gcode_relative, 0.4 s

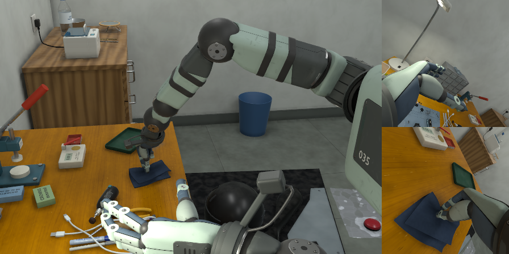R 514 -474 16, -3 12 -99, 30 -95 -12, 0, tips 12 30 106, 14 45 106, 5 37 60, -9 34 54. L 523 111 334, 32 -95 3, -95 -32 4, 81, tips 13 10 103, 18 -89 104, 3 -89 105, -11 -90 102. Camera 527 520 628, -13 -89 -44, -99 14 0

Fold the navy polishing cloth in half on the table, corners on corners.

T1 G91 G1 X0.0 Y0.3 Z2.3
T1 M100 (middle) 0.0 0.0 -1.3
T1 M100 (ring) 0.0 0.1 -2.8
